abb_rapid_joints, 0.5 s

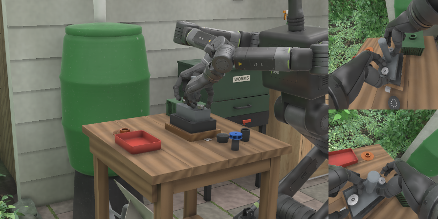R joints 110 19 -96 107 62 -104 146, 530 -48 121, 28 20 -94, 58 -82 0, 46, tips 14 16 125, 24 77 125, 7 78 125, -10 40 66, -22 39 60. L joints 109 36 -99 88 121 -52 -6, 533 49 118, -28 -19 -94, -58 82 0, 35, tips 15 -22 124, 23 -72 125, 6 -72 125, -10 -40 66, -21 -39 60. Torso joints 180. Base. Camera 1423 1340 519, -48 -84 -26, -87 50 1
T_ROB_R: MoveAbsJ [110.0,18.9,-96.0,107.5,61.6,-103.8,146.2], vmax, fine, tool0;
T_ROB_R: g_MoveTo 46.3;
T_ROB_R: Set_thumb [14.4,16.1,124.6];
T_ROB_R: Set_index [23.9,77.3,125.4];
T_ROB_R: Set_middle [6.7,77.5,125.1];
T_ROB_R: Set_ring [-10.1,40.1,65.9];
T_ROB_R: Set_little [-21.7,39.0,59.5];
T_ROB_L: MoveAbsJ [108.8,36.4,-98.8,88.2,120.5,-51.8,-5.6], vmax, fine, tool0;
T_ROB_L: g_MoveTo 34.9;
T_ROB_L: Set_thumb [15.2,-22.0,123.9];
T_ROB_L: Set_index [23.5,-71.6,125.1];
T_ROB_L: Set_middle [6.5,-72.2,125.0];
T_ROB_L: Set_ring [-9.7,-40.3,66.1];
T_ROB_L: Set_little [-21.4,-39.0,59.7];
Set_torso [180.5];
Set_base [0.0,0.0,0.0];

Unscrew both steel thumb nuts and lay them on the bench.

T_ROB_R: MoveAbsJ [109.6,19.1,-96.2,107.6,61.2,-103.5,146.2], vmax, fine, tool0;
T_ROB_R: g_MoveTo 46.5;
T_ROB_R: Set_thumb [14.5,16.0,124.6];
T_ROB_R: Set_index [23.9,77.4,125.4];
T_ROB_R: Set_ring [-10.2,40.3,65.5];
T_ROB_R: Set_little [-20.9,39.1,58.9];
T_ROB_L: MoveAbsJ [108.8,36.3,-98.8,88.3,120.5,-51.7,-5.5], vmax, fine, tool0;
T_ROB_L: g_MoveTo 34.6;
T_ROB_L: Set_thumb [15.1,-22.7,124.1];
T_ROB_L: Set_index [23.5,-71.5,125.1];
T_ROB_L: Set_middle [6.5,-72.3,125.0];
T_ROB_L: Set_ring [-9.7,-40.3,66.7];
T_ROB_L: Set_little [-21.1,-38.8,60.2];
Set_base [-0.1,-0.2,0.0];
